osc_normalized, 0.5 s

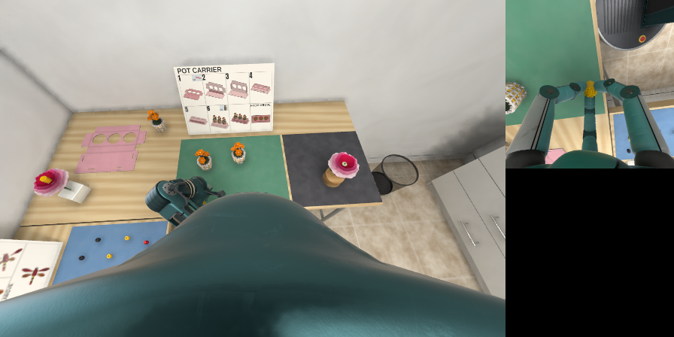R 313 189 72, 0 0 -100, -79 61 0, 14, tips 0 -14 152, 14 8 152, -12 7 152. Base. Camera 93 -1 778, 45 0 -89, -1 -100 0

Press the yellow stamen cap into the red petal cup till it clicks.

[-0.014, -0.705, 0.192, -0.002, 0.000, -0.103, 1.00, 0.000, 0.000, 0.000, 0.000, 0.000, 0.000, 0.000, 0.000, 0.000, 0.000, 0.000, 0.000]
